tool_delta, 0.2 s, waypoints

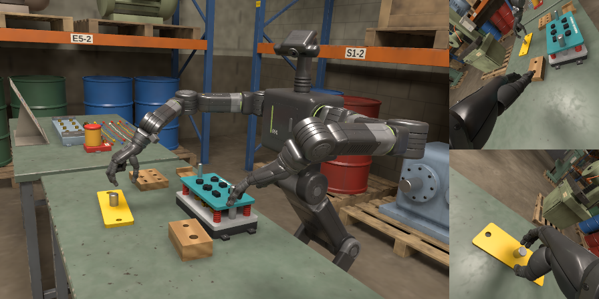R -329 477 1225, 1 100 0, -90 1 -43, 46, tips 15 16 124, 24 77 125, 6 77 125, -10 40 66, -21 39 59. L 113 372 818, 0 100 0, 86 0 -51, 23, tips 69 -88 86, 31 -122 114, 6 -130 121, -20 -123 115, -44 -104 100. Base. Camera 589, 1 27 96, 100 -5 0

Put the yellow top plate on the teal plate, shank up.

R480531522499500504501t500500500i500500500m500500500r500500500l500500500 L500500500500500500499t500500500i500500501l500500500
